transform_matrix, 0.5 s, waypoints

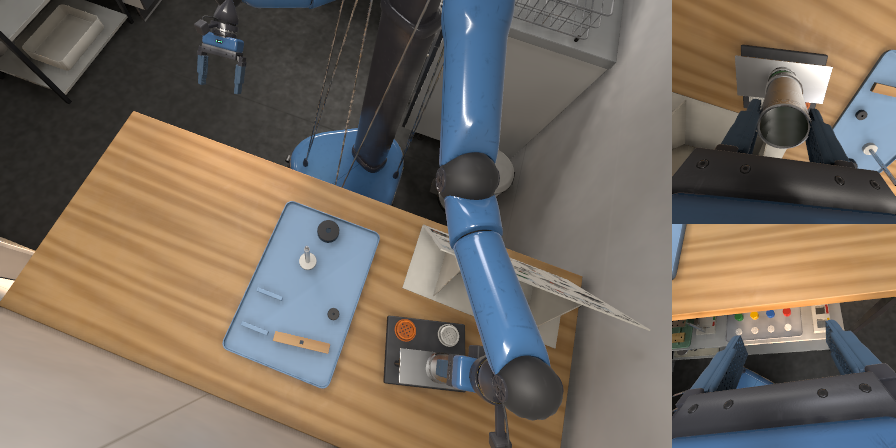R 403 -199 963, 58 40 -71, 56 -83 -1, 94. L 458 712 1075, 0 0 -100, 63 -78 0, 54. Base. Camera 629 494 1761, -25 -21 -95, -76 65 6
right matrix: 0.589 0.558 0.584 0.403 0.391 -0.830 0.398 -0.199 0.707 -0.006 -0.707 0.963; gripper: 0.094
left matrix: 0.777 0.630 -0.001 0.458 0.630 -0.777 0.001 0.712 0.000 -0.002 -1.000 1.075; gripper: 0.054
base: 0.000 0.000 0.000

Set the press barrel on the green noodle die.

right matrix: 0.589 0.558 0.585 0.403 0.390 -0.830 0.398 -0.199 0.707 -0.006 -0.707 0.963
left matrix: 0.782 0.623 0.008 0.460 0.623 -0.782 0.003 0.719 0.008 0.003 -1.000 1.064; gripper: 0.044
